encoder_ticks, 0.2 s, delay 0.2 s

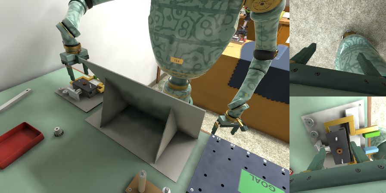R joints 41 75 -58 110 97 -89 -22, 373 -407 894, 0 0 -100, -99 13 0, 66. L joints -33 25 -12 87 30 -52 57, 79 333 587, 0 0 -100, 51 -86 0, 110. Torso joints 382. Base. Camera 812 156 1277, -72 -34 -61, -45 89 4
2514,2897,1390,3295,3149,1031,1793,66,1674,2329,1915,3033,2389,1456,2702,110,382,0,0,2048

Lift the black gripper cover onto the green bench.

2501,2882,1385,3275,3129,1050,1781,70,1674,2329,1915,3034,2389,1456,2702,110,382,0,0,2048
